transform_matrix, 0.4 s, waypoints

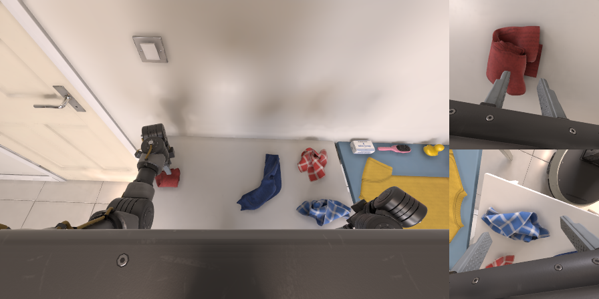R 235 -421 930, 0 0 -100, -51 86 0, 110. L 488 250 818, -18 -3 -98, 97 17 -18, 44. Base. Head 0 60. Camera 117 0 1618, 50 0 -87, 0 -100 0
right matrix: -0.860 -0.511 0.002 0.235 -0.511 0.860 -0.001 -0.421 -0.001 -0.002 -1.000 0.930; gripper: 0.110
left matrix: -0.171 0.969 -0.181 0.488 0.985 0.169 -0.031 0.250 0.001 -0.183 -0.983 0.818; gripper: 0.044
base: 0.000 0.000 0.000
head: 0.000 1.046

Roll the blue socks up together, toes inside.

left matrix: -0.173 0.984 -0.048 0.468 0.985 0.173 -0.007 0.246 0.001 -0.049 -0.999 0.838; gripper: 0.058
